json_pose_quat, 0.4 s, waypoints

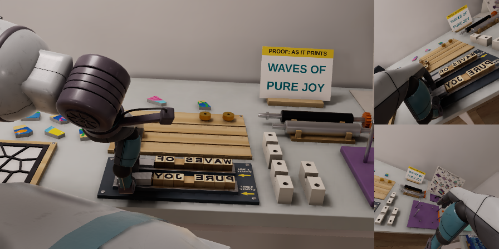R 774 -385 313, 0 0 -100, 100 0 0, 119, tips 21 -14 152, 30 130 154, 6 130 155. L 684 76 14, 3 -6 -100, -93 -38 -1, 7, tips 24 -39 133, 27 -76 135, 9 -56 79. Camera 26 -273 502, 84 32 -45, 37 -93 5
{"right": {"position": [0.774, -0.385, 0.313], "rotation": [0.000, 0.707, 0.707, 0.000], "gripper": 0.119, "thumb": [0.021, -0.014, 0.152], "index": [0.030, 0.130, 0.154], "middle": [0.006, 0.130, 0.155]}, "left": {"position": [0.684, 0.076, 0.014], "rotation": [0.017, 0.830, -0.557, 0.031], "gripper": 0.007, "thumb": [0.024, -0.039, 0.133], "index": [0.027, -0.076, 0.135], "middle": [0.009, -0.056, 0.079]}}

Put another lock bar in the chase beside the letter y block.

{"left": {"gripper": 0.009, "thumb": [0.024, -0.038, 0.133], "index": [0.027, -0.078, 0.135], "middle": [0.009, -0.055, 0.079]}}
